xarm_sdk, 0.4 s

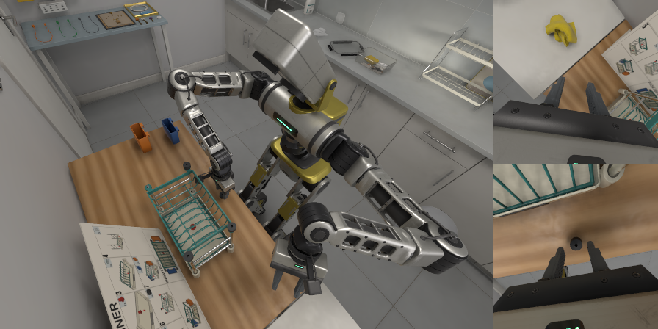R 341 -46 41, 0 0 -100, -1 -100 0, 42. L 425 365 253, 34 24 -91, 57 -82 0, 42. Base. Camera 590 359 852, -41 -45 -79, -80 60 7
right.set_servo_cartesian([340.7, -45.7, 41.4, 180.0, -0.1, -0.6])
right.set_gripper_position(327)
left.set_servo_cartesian([425.2, 365.2, 252.7, -179.8, -24.9, 35.0])
left.set_gripper_position(321)
base.move(0.0, 0.0, 0.0)

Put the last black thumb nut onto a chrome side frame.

right.set_servo_cartesian([340.6, -45.6, 19.0, 180.0, -0.1, -0.6])
left.set_servo_cartesian([425.2, 365.1, 252.8, -179.8, -24.9, 34.9])
